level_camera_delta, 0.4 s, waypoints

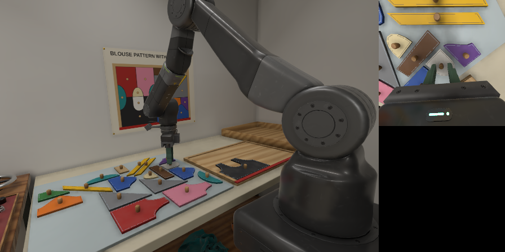R -94 291 793, -1 100 0, 6 0 100, 28. Base. Camera 1128, -1 18 98, 100 4 0

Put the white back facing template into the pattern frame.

R500508499
